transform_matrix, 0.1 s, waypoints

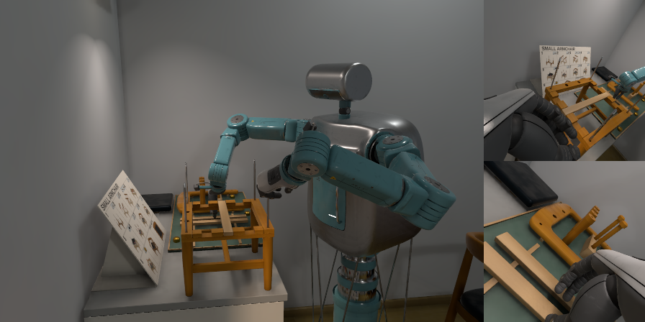R 431 -384 823, -1 0 -100, -22 -97 0, 29, tips 15 25 124, 24 68 125, 6 69 126. L 457 286 1110, -58 -59 -57, -80 54 25, 8, tips 15 -35 124, 24 -58 125, 6 -59 125. Base. Camera 867 1101 1387, -34 -91 -22, -93 36 -1
right matrix: 0.975 -0.222 -0.007 0.431 -0.222 -0.975 -0.002 -0.384 -0.006 0.004 -1.000 0.823; gripper: 0.029; thumb: 0.015 0.025 0.124; index: 0.024 0.068 0.125; middle: 0.006 0.069 0.126
left matrix: -0.160 -0.799 -0.579 0.457 -0.601 0.544 -0.585 0.286 0.783 0.254 -0.568 1.110; gripper: 0.008; thumb: 0.015 -0.035 0.124; index: 0.024 -0.058 0.125; middle: 0.006 -0.059 0.125
base: 0.000 0.000 0.000

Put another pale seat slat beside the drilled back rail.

right matrix: 0.970 -0.242 0.002 0.430 -0.242 -0.970 -0.006 -0.388 0.003 0.006 -1.000 0.819
left matrix: -0.161 -0.799 -0.579 0.457 -0.601 0.545 -0.585 0.286 0.783 0.254 -0.568 1.110; thumb: 0.015 -0.035 0.125
